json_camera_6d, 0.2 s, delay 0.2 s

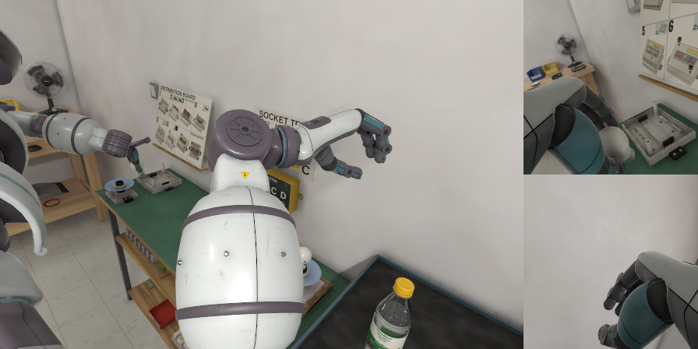R 187 -24 535, 69 50 53, 65 -75 -14, 25, tips 21 35 153, 30 80 155, 6 81 155. L -553 -47 1282, 5 65 76, 56 61 -56, 46, tips 22 -23 153, 34 -89 154, 9 -90 155. Base. Camera 772, 4 -89 -45
{"right": {"position": [0.187, -0.024, 0.535], "rotation": [-0.325, -0.445, 0.835, 0.650, -0.746, -0.144], "gripper": 0.025, "thumb": [0.021, 0.035, 0.153], "index": [0.030, 0.080, 0.155], "middle": [0.006, 0.081, 0.155]}, "left": {"position": [-0.553, -0.047, 1.282], "rotation": [0.828, -0.450, 0.335, 0.559, 0.612, -0.559], "gripper": 0.046, "thumb": [0.022, -0.023, 0.153], "index": [0.034, -0.089, 0.154], "middle": [0.009, -0.090, 0.155]}, "base": [0.000, 0.000, 0.000]}

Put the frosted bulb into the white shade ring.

{"right": {"position": [0.187, -0.024, 0.535], "rotation": [-0.324, -0.444, 0.836, 0.651, -0.745, -0.144], "gripper": 0.025, "thumb": [0.022, 0.035, 0.154], "index": [0.030, 0.081, 0.155], "middle": [0.006, 0.080, 0.155]}, "left": {"position": [-0.634, -0.054, 1.324], "rotation": [0.709, -0.428, 0.560, 0.705, 0.455, -0.544], "gripper": 0.031, "thumb": [0.022, -0.037, 0.151], "index": [0.033, -0.083, 0.153], "middle": [0.009, -0.083, 0.153]}, "base": [0.000, 0.000, 0.000]}
